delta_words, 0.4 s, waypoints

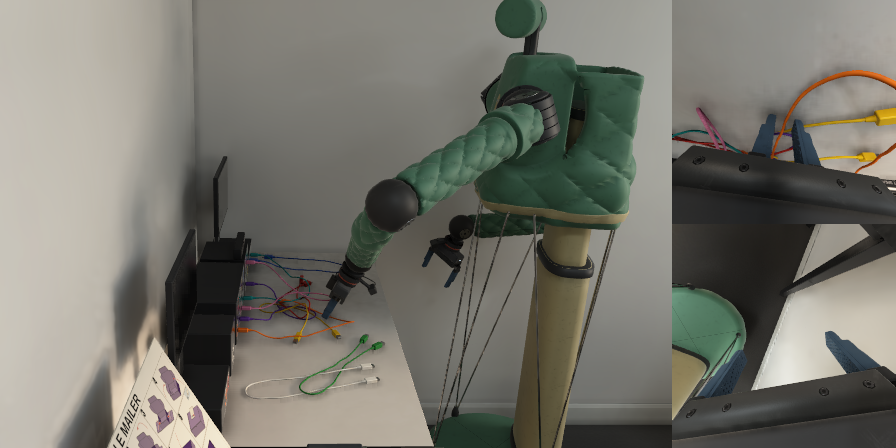R 404 894 2237, -31 93 19, -61 -34 72, 110. L 11 871 1832, -43 90 8, -18 0 -98, 24. Base. Camera 889, 1 31 95, 100 -4 0

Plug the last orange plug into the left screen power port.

R right 0 L down 1 close 24 B500500500
